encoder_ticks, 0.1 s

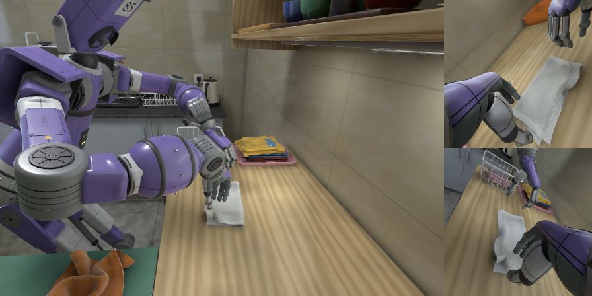R joints 87 63 -71 106 96 -53 -32, 472 -185 97, -3 2 -100, 40 91 1, 32, tips 15 23 124, 21 70 125, 4 71 126, -12 70 122. L joints 101 43 -90 114 51 -58 51, 493 48 99, -5 -2 -100, -86 51 3, 65, tips 15 -7 124, 21 -86 125, 4 -87 125, -13 -87 122. Torso joints 428. Base. Camera 449 -821 528, 6 92 -38, 100 -5 4
3035,2766,1236,3254,3137,1441,1687,32,15,23,124,21,70,125,4,71,126,-12,70,122,3200,2534,1021,3349,2626,1382,2627,65,15,-7,124,21,-86,125,4,-87,125,-13,-87,122,428,0,0,2048

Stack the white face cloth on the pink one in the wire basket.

3041,2791,1243,3271,3125,1444,1745,32,15,23,124,21,70,125,4,71,126,-12,70,122,3221,2542,1020,3331,2701,1428,2504,65,15,-7,124,21,-87,126,4,-87,125,-13,-88,122,428,0,0,2048
